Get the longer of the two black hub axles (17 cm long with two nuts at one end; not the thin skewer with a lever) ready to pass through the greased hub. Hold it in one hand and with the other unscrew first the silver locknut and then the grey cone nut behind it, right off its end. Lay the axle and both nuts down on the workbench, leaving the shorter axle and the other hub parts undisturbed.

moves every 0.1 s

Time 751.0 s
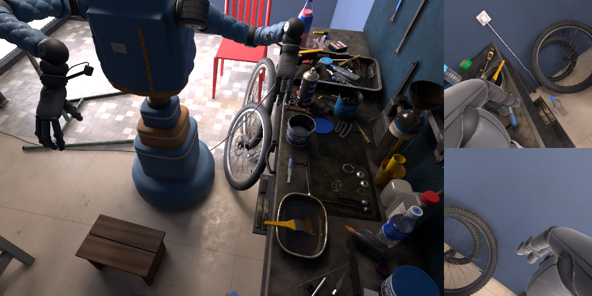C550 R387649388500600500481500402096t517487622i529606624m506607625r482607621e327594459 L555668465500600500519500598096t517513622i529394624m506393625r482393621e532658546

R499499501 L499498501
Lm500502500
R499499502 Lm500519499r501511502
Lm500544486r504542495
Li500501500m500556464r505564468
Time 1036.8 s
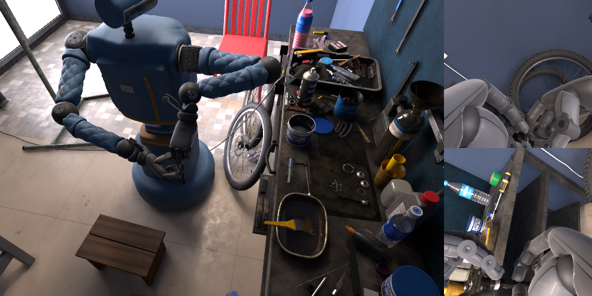C550 R467699396597496525524544413000t517536607i524552609m506545563r486543556e348683445 L465688396500600500514500599009t517466623i525440625m506440624r487458558e539641457

L498499500500452500500i500502499r500501502
L499499500500449500500t501498500m500500499r500501502e462474464
L499499500500447500500r500500502
L499498501500446500500t501496499e456479468
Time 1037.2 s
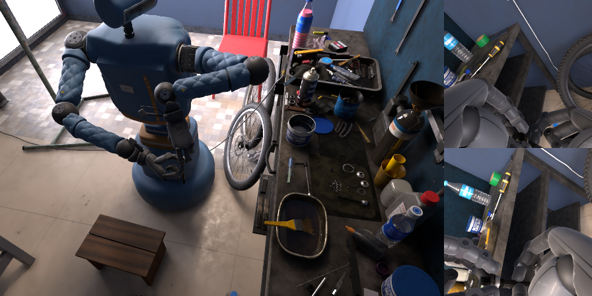C550 R467699396597496525524544413000t517536607i524552609m506545563r486543556e348683445 L465688396500600499442500581010t517467624i525440624m506440624r487459560e525631443

L499499501501445500500t500494499i500502500m500501500e453476474
L500499501501445500500r500500499e454474481
L500498501500445500500i500504499m500502499r500500498e457477486
L500497501500449500500t501496499i500503499e466488488
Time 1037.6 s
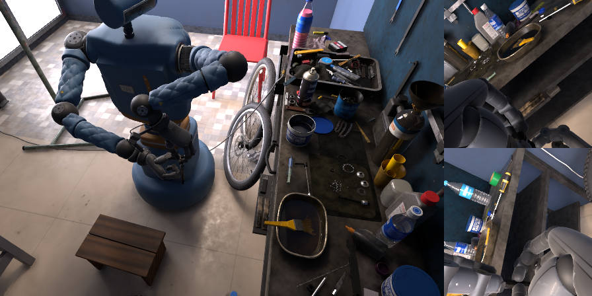C550 R467699396597496525524544413000t517536607i524552609m506545563r486543556e348683445 L465688396499600499403500522010t517466624i525439625m506439624r487459560e506621434

L500498501500469499500t501497499m500501500
L500499501500490500500t501498499i500502499r500500501
L500499502500498500500t500499499r500500502
L499498501i500501500r500501503
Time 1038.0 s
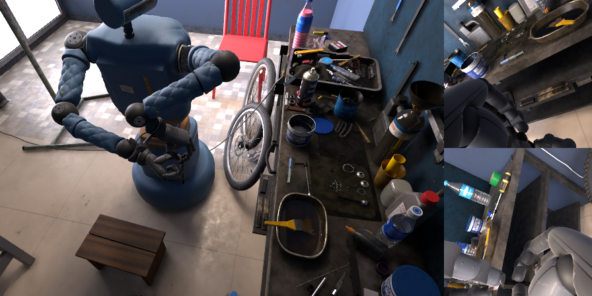C550 R467699396597496525524544413000t517536607i524552609m506545563r486543556e348683445 L465688396500600499401500484010t517466624i525440624m506439624r487459560e502620433

Lt500497499
L499499501500501500500i500502500r500500501
Lt500499500i500501500r500499499
Lt500501500i500500499m500499500
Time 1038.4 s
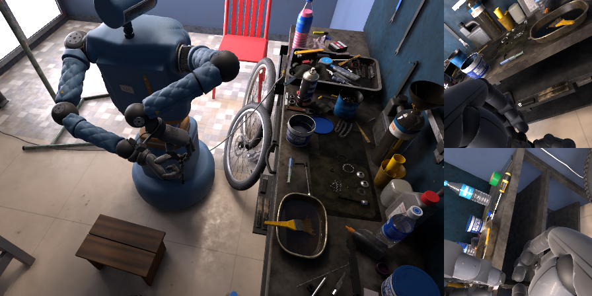C550 R467699396597496525524544413000t517536607i524552609m506545563r486543556e348683445 L465688395500600499401500484011t517466623i525439625m506439624r487459562e502620433

L499498501501500500500t500502500i500499499m500498500
L499498501501503500500t500503500i500498499m500497500
L499499502500521500500t500503500i500497500m500497500
L499499502499541500500t500505500i500495500m500496500r500501501e516497510
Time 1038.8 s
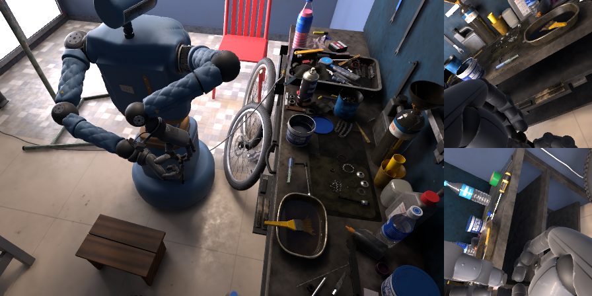C550 R467699396597496525524544413000t517536607i524552609m506545563r486543556e348683445 L465688395500600500400500498016t517469623i525437624m506436624r487458561e503620433

L499498502499549500500r500501503
L499498502500550500500r500501504
L499498502500550500500r500501504e536510520
L499498502500550500500
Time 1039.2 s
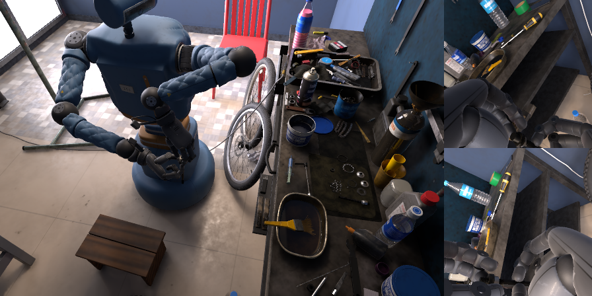C550 R467699396597496525524544413000t517536607i524552609m506545563r486543556e348683445 L465688396500600500426500567023t516473623i525433624m506433624r487460565e517622442

L499498503500550500500t500501500r500500502e543528525
L499498502500550500500
L500499502500548500500
L500499502500546500500
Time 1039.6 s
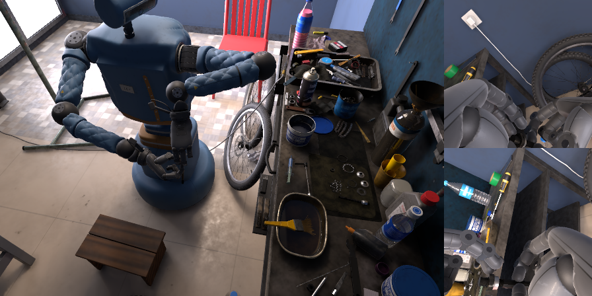C550 R467699396597496525524544413000t517536607i524552609m506545563r486543556e348683445 L465688396500600500484500599023t516473623i525433624m506433624r487460566e535634454

L500498502500543500500
L500498501500541500500
L500499501500539500500e508510511
L500499501500538500500
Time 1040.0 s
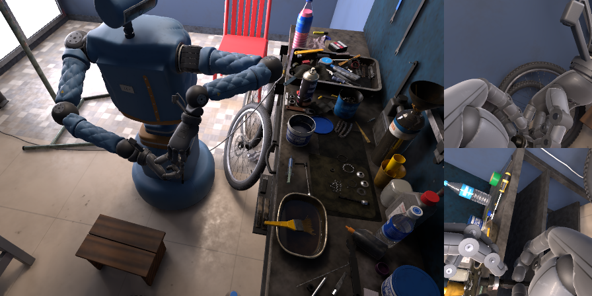C550 R467699396597496525524544413000t517536607i524552609m506545563r486543556e348683445 L465688396500600500547500588024t516473623i525433624m506433624r487460566e542643462

L500498501500537500500
L501498501500538500500
L500498501499539500500e494507485
Re500501500 L499499501499539500500e490512479
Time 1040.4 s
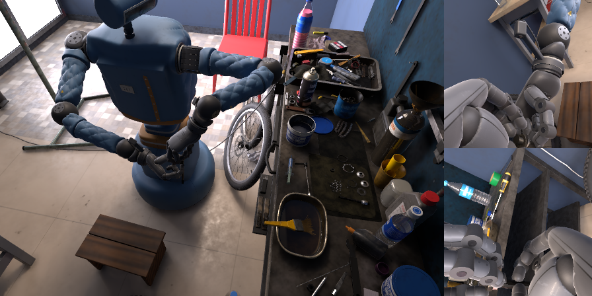C550 R467699396597496524524544413000t517536607i524552609m506545563r486543556e348682445 L466687396500600500587500548024t516473623i525433624m506433624r487460566e541645459

L500500501500543499500
L500498502500548500500
L499498501500551500500
L499499500500551500500
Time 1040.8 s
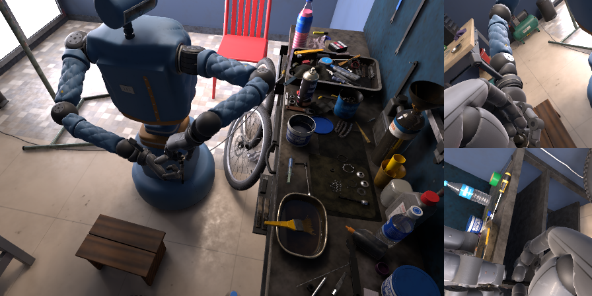C550 R467699396597496524524544413000t517536607i524552609m506545563r486543556e348682445 L466688396500600500596500473024t516473623i525433624m506433624r487460566e533646447

L499499501499550500500
L500498501499550499500e463494468
Rt505514495i499481481 L500498501499551499500
L499498501499551499500e463494475
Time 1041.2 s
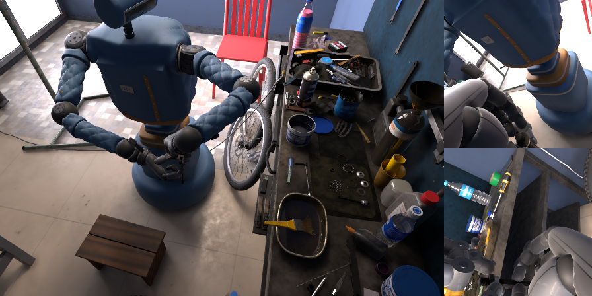C550 R467699396597496525524544413000t517536607i524552609m506545563r486543556e348682445 L466687396499600500550501413024t516473623i525433624m506433624r487460566e518645433

L499500500499550499500e465487480
L499499500499550499500e466470487
L499498501499551499500e469463493
L500497501499548499500e474468498
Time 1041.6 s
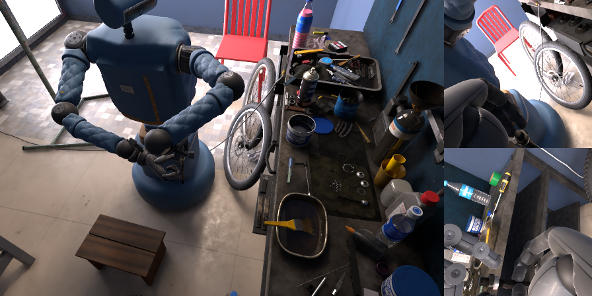C550 R467699396597496525524544413000t517536607i524552609m506545563r486543556e348683445 L465688395499600500475500403024t516473623i525433624m506433624r487460566e505634428

L500498501500531499500
hold
hold
hold
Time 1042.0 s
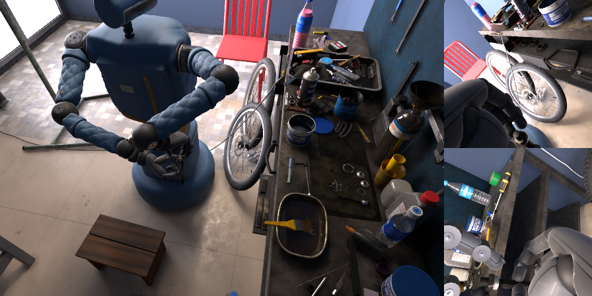C550 R467699396597496525524544413000t517536607i524552609m506545563r486543556e348683445 L466688395500600500450500414024t516473623i525433624m506433624r487460566e502630428

Lt500498500m500502500
L499498502499500500500t500496500i500503500m500504500
Lt500496500m500504500
L499498502499496500500t500496500m500504500
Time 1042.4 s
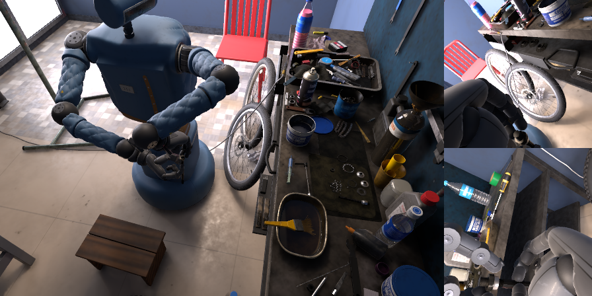C550 R467699396597496525524544413000t517536607i524552609m506545563r486543556e348683445 L465688395500600500450500413017t516470623i525436624m506437624r487460566e502630428

L499498502500476500500t500496500i500503500m500503500e502501501
L500499502500456500500i500503500
L501499502500448500500i500503500e517505507
L500499502500446501500t501497499i500501500m500502499
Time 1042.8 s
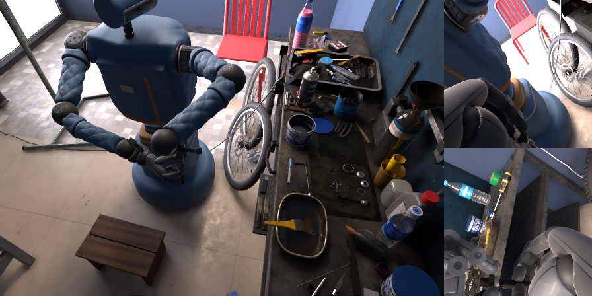C550 R467699396597496525524544413000t517536607i524552609m506545563r486543556e348683445 L466688396500600499503499400012t516468623i525438624m506439624r487460566e507630430

L499498502500446501500t502489497i500503499m500505498r500500498
L499498503500446500500t502483494i500506498m500508497r500500497e537515519
L500498503500446500500t502485495m500506498
L500498503500446501500t501487496i499507498r500500497
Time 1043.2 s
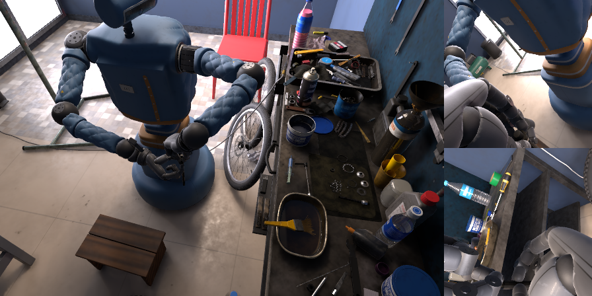C550 R467699396597496525524544413000t516536607i524552609m506545563r486543556e348683445 L466688396500600499582499443008t517464622i525438624m506442623r487460564e523635440

L499498502500446501500t501489497r500500497
L498498502500447500500
L498498502500452500500t501490497i500506498m500504498r500500497e523504530
L498498502500456501500t501491497i500504499m500503499
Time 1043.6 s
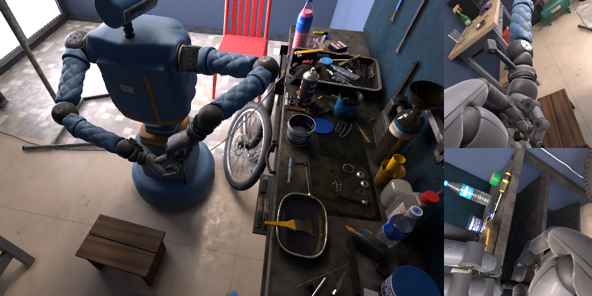C550 R467699396597496525524544413000t516536607i524552609m506545563r486543556e348683445 L466688396500600499599500516008t516465623i525439624m506442623r487460560e537639455

L498498502500459501500t501493498i500503499m500502499r500499497
L498498502500462500500t501494498
L498498502500464500500i500502499m500501499r500499498e506506508
L498498502500464500500t501494498r500499498e503508502
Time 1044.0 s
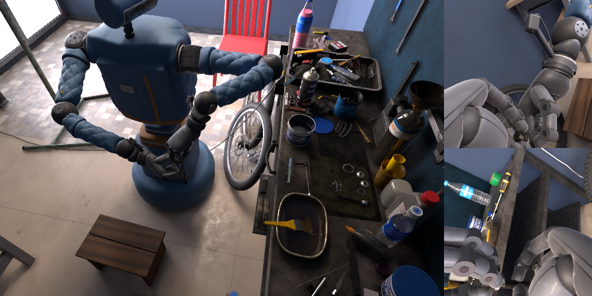C550 R466699396597496525524544413000t516536607i524552609m506545563r486543556e348683445 L465687396500600499574500568009t516466623i525439624m506442624r487458558e542642462

L499498501500463500500
L499498500500462500500t501491498i500504499m500504499r500499499e497500492
L498498501500460500500t501490497i500505499
L498499501501457500500t501489497
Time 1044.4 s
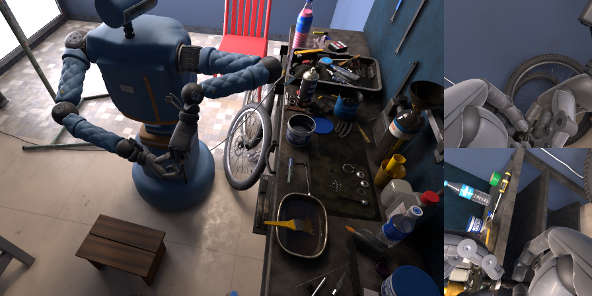C550 R467699396597496525524544413000t516536607i524552609m506545563r486543556e348683445 L465688396500600500523500597009t516465623i525439624m506442624r486457556e541642460

L499498500500455500500m500505498
L499498500500452500500t502491497m500504498
L499499500501449500500t501493498i500504499
L499499500501446499500t501494498i500503499m500503499
